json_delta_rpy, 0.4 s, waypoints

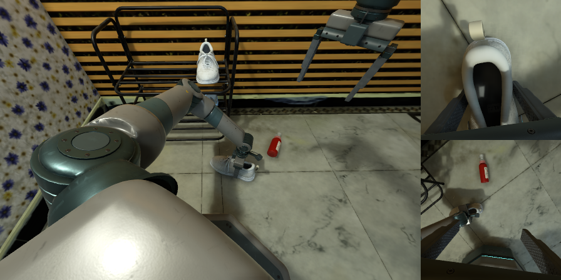R 639 107 607, 0 0 -100, 0 -100 0, 128. L 549 260 29, 0 0 -100, -92 -38 0, 88. Camera 108 54 878, 45 44 -78, 70 -72 0

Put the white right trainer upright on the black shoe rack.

{"right": {"position": {"x": 0.0, "y": -0.1, "z": 0.0}, "rotation": {"roll": 0.1, "pitch": -0.1, "yaw": 0.0}}, "left": {"position": {"x": -15.8, "y": 23.3, "z": 103.5}, "rotation": {"roll": -0.1, "pitch": -0.2, "yaw": 9.8}, "grip": 0.61}}
